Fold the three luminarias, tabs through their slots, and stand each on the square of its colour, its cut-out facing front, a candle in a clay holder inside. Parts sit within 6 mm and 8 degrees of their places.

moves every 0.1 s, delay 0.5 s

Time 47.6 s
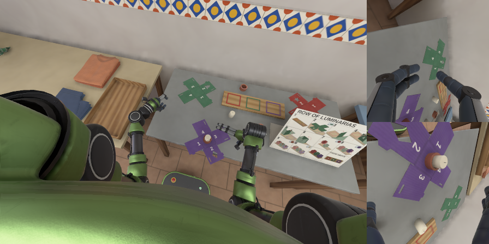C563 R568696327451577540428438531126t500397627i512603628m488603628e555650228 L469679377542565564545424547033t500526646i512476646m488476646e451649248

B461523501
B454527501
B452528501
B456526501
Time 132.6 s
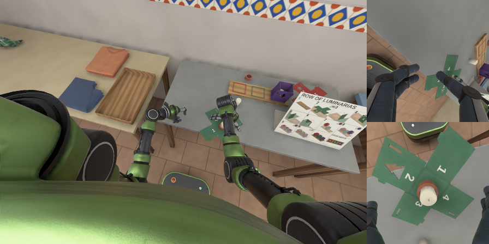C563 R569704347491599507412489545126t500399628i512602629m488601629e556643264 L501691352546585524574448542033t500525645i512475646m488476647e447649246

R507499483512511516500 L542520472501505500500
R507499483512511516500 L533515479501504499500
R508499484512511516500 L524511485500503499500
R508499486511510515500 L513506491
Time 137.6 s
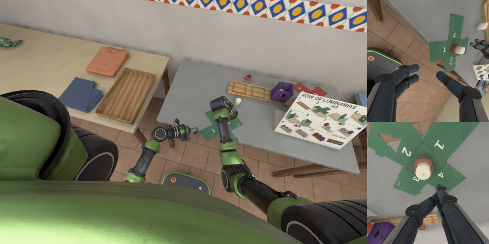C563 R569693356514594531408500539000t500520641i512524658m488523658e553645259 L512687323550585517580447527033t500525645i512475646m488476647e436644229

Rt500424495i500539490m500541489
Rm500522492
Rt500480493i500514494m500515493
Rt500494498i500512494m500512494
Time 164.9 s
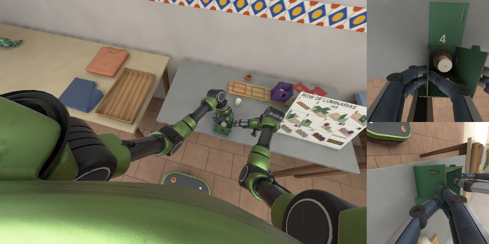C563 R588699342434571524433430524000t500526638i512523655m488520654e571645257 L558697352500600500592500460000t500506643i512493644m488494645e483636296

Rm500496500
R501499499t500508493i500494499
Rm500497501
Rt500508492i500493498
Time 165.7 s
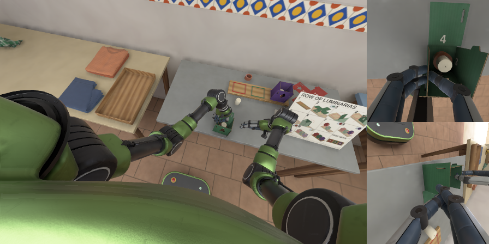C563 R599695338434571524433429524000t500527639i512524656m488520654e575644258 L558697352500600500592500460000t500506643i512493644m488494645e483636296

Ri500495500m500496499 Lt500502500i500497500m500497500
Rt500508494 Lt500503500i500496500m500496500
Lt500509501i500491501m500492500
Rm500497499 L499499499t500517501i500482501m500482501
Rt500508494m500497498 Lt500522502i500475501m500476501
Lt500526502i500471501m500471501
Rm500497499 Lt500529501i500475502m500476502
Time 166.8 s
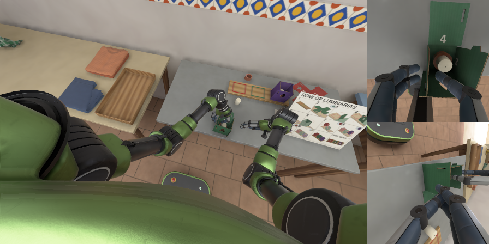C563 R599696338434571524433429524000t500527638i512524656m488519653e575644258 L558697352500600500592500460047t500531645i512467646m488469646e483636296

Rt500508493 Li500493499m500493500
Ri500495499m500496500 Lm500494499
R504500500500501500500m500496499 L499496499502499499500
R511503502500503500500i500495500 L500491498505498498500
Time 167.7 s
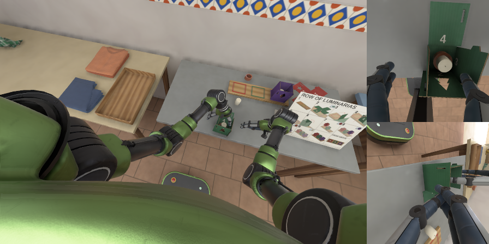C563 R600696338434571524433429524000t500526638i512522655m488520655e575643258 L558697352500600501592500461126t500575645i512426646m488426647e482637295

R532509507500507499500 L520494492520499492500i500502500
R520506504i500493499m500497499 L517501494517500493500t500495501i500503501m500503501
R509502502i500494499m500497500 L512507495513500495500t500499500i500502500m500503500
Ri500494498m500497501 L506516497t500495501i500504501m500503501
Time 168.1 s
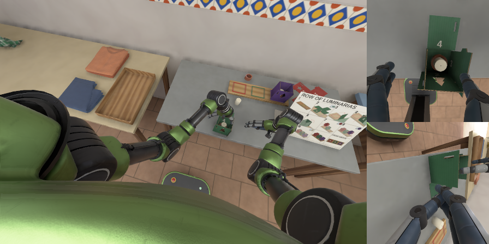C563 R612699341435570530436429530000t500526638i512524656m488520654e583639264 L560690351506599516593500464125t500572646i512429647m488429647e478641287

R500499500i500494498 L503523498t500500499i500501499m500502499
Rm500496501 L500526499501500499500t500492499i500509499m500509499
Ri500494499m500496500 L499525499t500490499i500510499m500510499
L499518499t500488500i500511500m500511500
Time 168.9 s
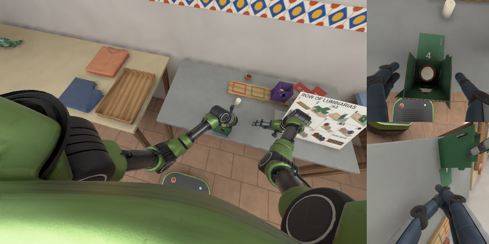C563 R623703344438571534438429534000t500527639i512523656m488520655e589635268 L568696349515590541594500465105t500562645i512439647m488439647e474644279

Ri500494499 Lt500499500i500501500m500499500
Ri500494499 Lt500495500i500504500m500503500
Ri500492498m500496500 Lt500489500i500508500m500507500
Rt500507493i500494499 Lt500486500i500511501m500510501
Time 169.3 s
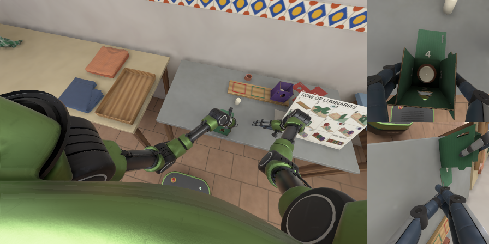C563 R623703344438571534438429534000t500527639i512524656m488520655e589635268 L568699349516590541594500465091t500554646i512446647m488446647e474644279

Ri500494499m500496501
Ri500494499m500496500 L498494500t500485499i500513500m500512500
Ri500494498 L498487499t500485500
Rt500508494 L498482500500502500500
Ri500495499 L499482499501505500500
Rm500497499 L498486500501510500500
Ri500495500 L497491500500515500500
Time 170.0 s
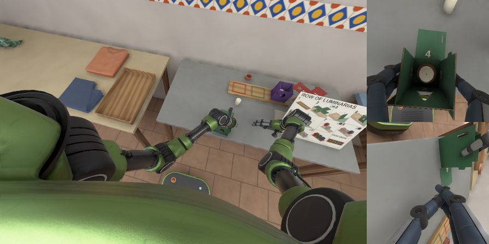C563 R623703344438571534438429534000t500526638i512524656m488520655e589635268 L568699349516590541594500465087t500551645i512448647m488447647e474644279

Rm500496498 L496495501500520500500
Rt500508495i500494500 L496496501500523500500
Ri500494500 L496496502500525500500
L496496501500525500500
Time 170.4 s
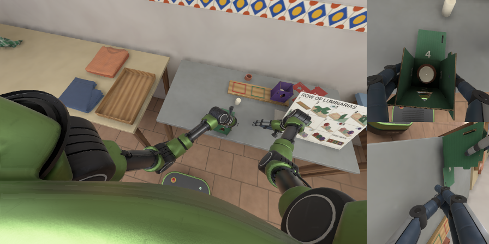C563 R623703344438571534438429534000t500526638i512523655m488520655e589635268 L568694349517590541592500462086t500551645i512448647m488448647e474644280

Rt500507494i500494499 L496496502500525500500
Rm500496500 L496497501499524500500
L496497501499524500500
Ri500494498 L496497502500524500500
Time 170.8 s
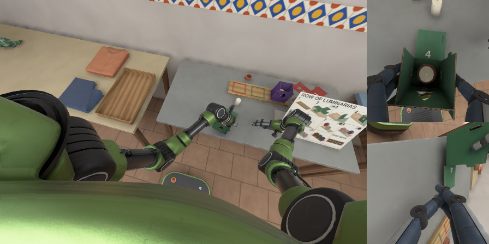C563 R623703344438571534438429534000t500527639i512524656m488520654e589635268 L567693349526590536581500442086t500551645i512448647m488448647e474644282

R498502499i500494498 L496497502500525500500
R496509499 L497497502500525500500
R493517499i500494499 L497496502500525500500
R491524499i500494500m500496499 L497497501500525500500
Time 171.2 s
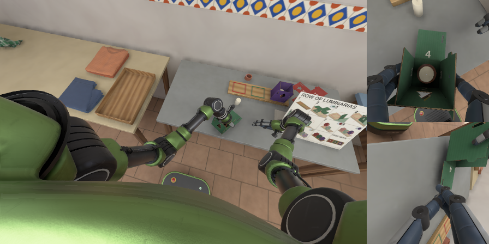C563 R623703344438571534438429534000t500528638i512524656m488520654e589635268 L567692350535590527561500421086t500551645i512448647m488448647e476642288

R490528499 L496496502500523500500
R489529499t500507495m500496498 L496497501500522501500
R490526499 L497497501500518501500
R492522499m500496499 L498497500500514501500
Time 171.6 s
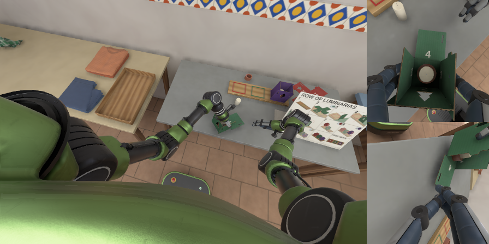C563 R623705344438571534438429534000t500528638i512524655m488521654e589635268 L566692350541590516535500406086t500551645i512448647m488448647e479638294

R494514499 L498497500499509500500
R496507499t500506494
Rm500496500 L498499499
Rt500506493i500493498m500496501
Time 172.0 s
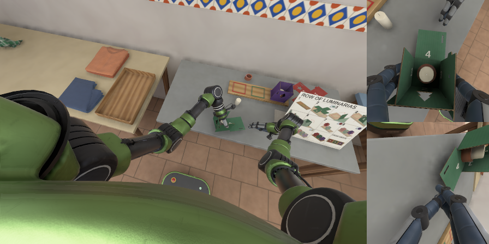C563 R620715344438571534438429534000t500528638i512524656m488520654e589634269 L565691351544590504509501400086t500551645i512448647m488448647e483633301

Rt500507494m500496500
hold
hold
Ri500495500
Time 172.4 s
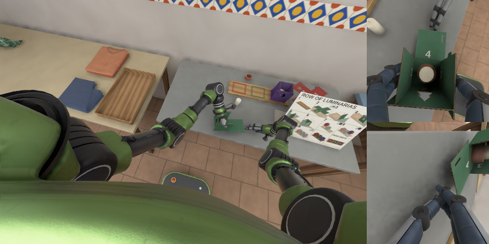C563 R618720344438571534438429534000t500528638i512524656m488520654e590633270 L565691351544590499498500400086t500551645i512448647m488448647e485631303

Rm500496499 L498499500
hold
Rt500507495i500494500
Rm500496499
hold
Ri500494499m500496498
Rm500496499
R497499499t500507494
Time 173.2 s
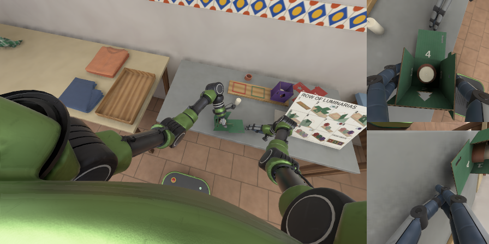C563 R618720344438571534438429534000t500527638i512524655m488520654e590633270 L565691351544590499498500400086t500551645i512448647m488448647e485631303

R492499499m500496500 L498498499501500500500
R486499499500501500500t500507493i500494498m500496501
R478500499m500496500
R474500499t500507494
R475500500i500494499m500496499
R480497500
R487490500i500495500
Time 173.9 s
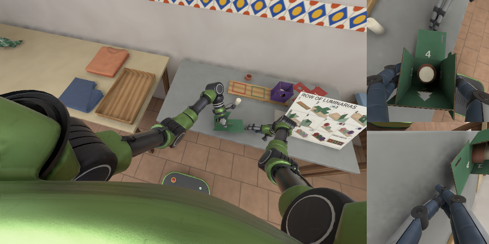C563 R617720344438571534438429535000t500527638i512524656m488520654e589633270 L565691351544590499498500400086t500551645i512448647m488448647e485631303

R494483499i500495500m500496499 L500500500
R497478499i500495501 L500504499
R497476499t500508495 L499508499
R493477499m500497499 L499511499
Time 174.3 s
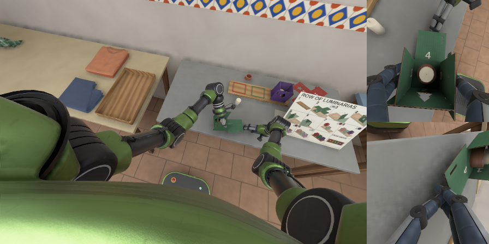C563 R609720344439571535438430535000t500527638i512523655m488520654e584637267 L565691351544590500498501400086t500551645i512448647m488448647e485631303

R489479499t500508494i500495499 L499511499
R484480500 L499512499
R481482500t500507493i500493498m500496500 L499512499
R477483500t500507493i500494499 L498512499
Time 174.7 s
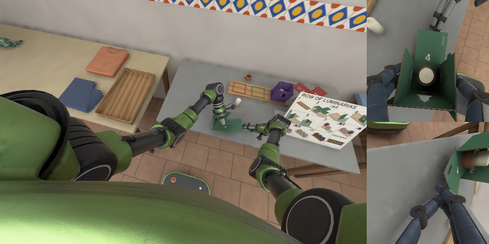C563 R607714344439571535438430535000t500526639i512524656m488519654e580640264 L565692351544590500498501400086t500551645i512448647m488448646e485631303

R474483500i500494499 L498511499
R471483500i500494499
R470484500i500494498
R473487500t500508494
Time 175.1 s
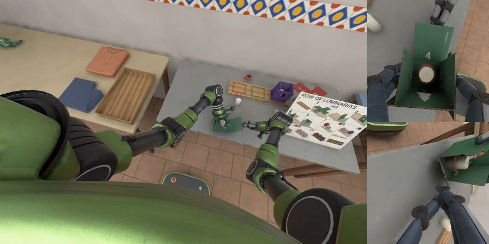C563 R604708344439571535438430535000t500527639i512524656m488520654e578641262 L565696351544590500498500400086t500551645i512448647m488448646e486631303

R478491500 L499500499
R482494500m500496499
R484496500i500495500
R485497500m500496498
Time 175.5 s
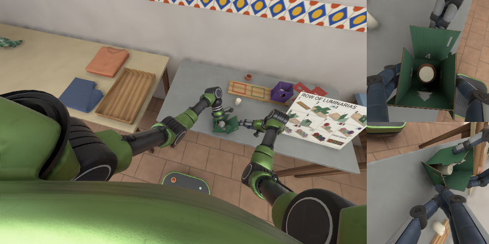C563 R594702345439571535438430535000t500527638i512523655m488520654e572644257 L565699351544590500498500400086t500551645i512448646m488448646e486630304

R487497500t500507495
R491498499i500494500
R495499499t500508494i500494501
R503498497500500500500i500494501m500497500
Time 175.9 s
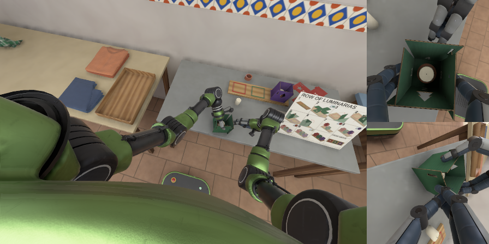C563 R588700345439571535438430535000t500527638i512523655m488520654e569645256 L565700351544590500498500400086t500551645i512448646m488448646e486630304

R512496495t500508494i500493500
R523492494t500507494m500497501
R531490493i500494499
R530491493i500494498m500496501
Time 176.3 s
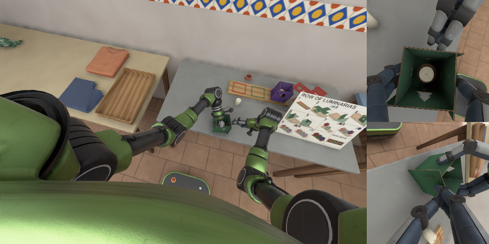C563 R585699345439571535438430535000t500527639i512520655m488519653e568646255 L565700351544590499498500400086t500551645i512448646m488448646e486630304

R524493494t500507495i500495498
R514496496m500496500
Rm500496500
R501499499t500507495i500495500m500496499
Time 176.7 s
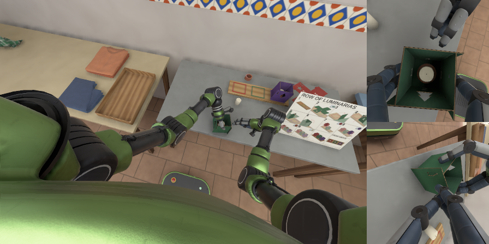C563 R592697343439571535438430535000t500526639i512523657m488520655e571645256 L565699351544590499498500400086t500551645i512448646m488448646e487630304

hold
Rt500507495
Ri500495500m500496499
R501496496500500498500i500495501m500496498 L499495499
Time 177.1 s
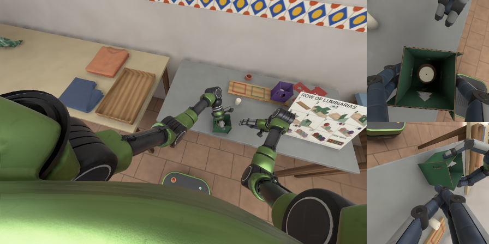C563 R598696342439571535439429535000t500527639i512522655m488520656e573644257 L565699351544590499498500400086t500551645i512448646m488448646e486630304

R504492492500499496500 L499487499
R508485485499498492500i500494500 L499476500
R512478479499497489500t500507496i500494499 L497468500500499500500
R516472473498497486500i500494499m500496500 L492466503500497500500
R520468469497496483500t500508494 L486470507501494500500
R522466467497495481500t500505496i500494498m500496501 L476477515501490500500
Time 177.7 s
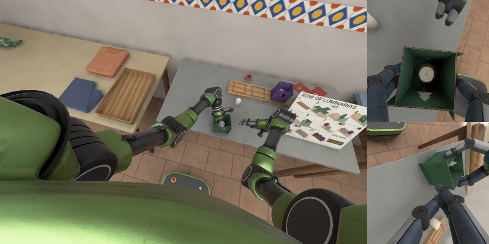C563 R599695342439572535438430535000t500527639i512525657m488520654e573644256 L565699351544590499498500400086t500551645i512448646m488448646e486630304

R523465467497495481500t500504497i500493498m500495500 L465483521501486500500
R524465467497495480500t500505497 L457487525501482500500
R524465467496495480500t500506496i500494499m500495499 L452489525501481501500
R522467469496495481500 L450489524502480501500
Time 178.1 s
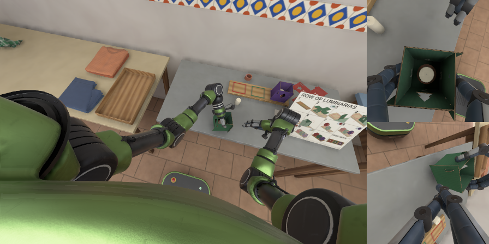C563 R602689336447578533430438534000t500528640i512525657m488520654e571646253 L564691351544590500499500400086t500551645i512448646m488448646e484632303

R520470471497496483500t500504497i500494500m500495498 L449488521502480500500
R516476476498497487500 L448488518501479500500
R512482482498498490500t500505497i500494500 L447488514501479499500
R508488488499498493500t500506496 L446489510500479499500
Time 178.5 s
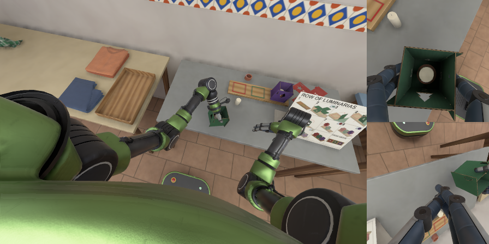C563 R611678325464589527416456532000t500527640i512524656m488521655e568647248 L555684358543590508514502401086t500551645i512448646m488448646e478636301

R504493494499499496500m500496500 L445491507500480499500
R501497497t500504497 L444491504500480499500
Ri500492498 L444491502500480499500
Ri500494498 L444492502500479499500
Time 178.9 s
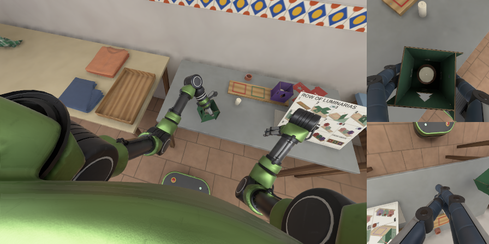C563 R619668315481596523407475529000t500528640i512524656m488520654e566648245 L538680366540590519537503407086t500551645i512448646m488448646e468640296

Rt500505495i500493498 L445492502500479499500
Ri500494499 L445493503500480499500
Rt500505496i500494500 L445494504500480499500
Rt500507495 L446495506500480500500
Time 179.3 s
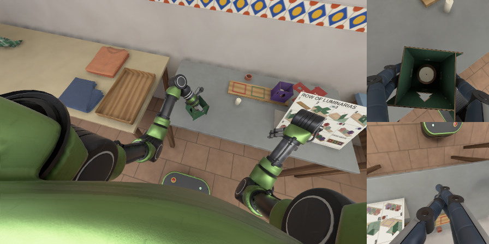C563 R622665312487597521406481528000t500528640i512525657m488521655e566648244 L519677370535589528558502419086t500551645i512448646m488448646e460645289

Ri500494500m500496499 L449497507500481501500
Ri500494500 L456497507500484501500
Rm500496498 L466498506500487501500
Rt500506495 L478498504500491501500
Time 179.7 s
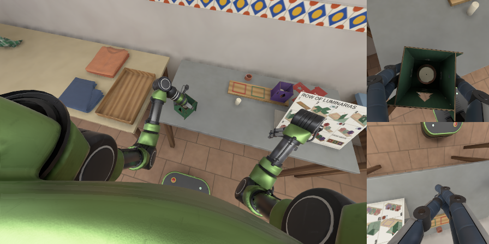C563 R621665312487597521406481528000t500527639i512523656m488521655e566648244 L498674372528589536578501437086t500551645i512448646m488448646e452648280

Rt500507495i500494499m500496499
Rt500506496i500493498m500496500
Rt500507495i500494498 L499499499
Rt500506495i500492498m500495501
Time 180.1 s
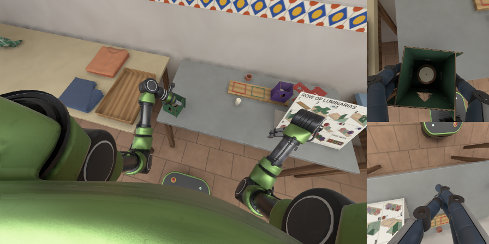C563 R622665312487597521406481528000t500527639i512524656m488520655e566648244 L483674374521589541588501453086t500551645i512448646m488448646e450649277

Rt500505496i500494499m500495501
Ri500494499m500495500
Rt500507494i500494500
L500499498
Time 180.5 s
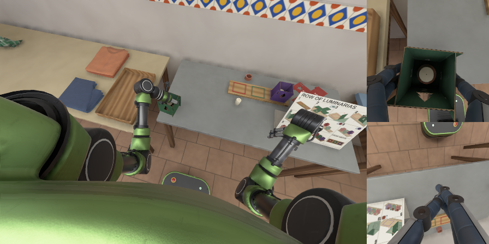C563 R622665312487597521406481528000t500528639i512524656m488520654e566648244 L477673375517589542592502460086t500551645i512448646m488448646e449649276

R500500498
Rt500509494m500495498
Rt500507496i500494499
Rt500509494
Rt500506496 L500499499
hold
